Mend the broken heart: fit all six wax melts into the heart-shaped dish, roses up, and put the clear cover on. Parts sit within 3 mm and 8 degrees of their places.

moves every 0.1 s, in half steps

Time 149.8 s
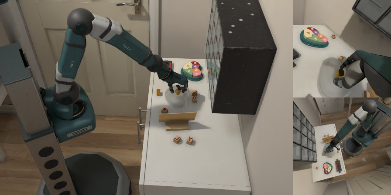C544 R530748520500599513600500503021t515522624i515572625m506543573e436639496

Rm500500501
hold
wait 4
R503498501496494500500
R503498501492488497500
R503500501492488497500
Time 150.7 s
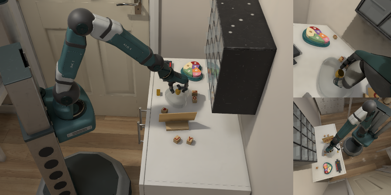C544 R531748520500600509600499509021t515522624i515572625m506543574e437639496

R500500500493490499500
R500500500496494500500
hold
hold
Rt500505500i500496500
hold
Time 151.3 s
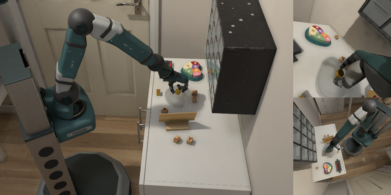C544 R531748520500600506599500512018t515524624i516570625m506543574e437639496

Ri500496500
Rt500504500i500496500
Rt500504500i500496500
Rt500504500i500496500
Rt500499500i499500500
Rt500506498i500494498m500500499
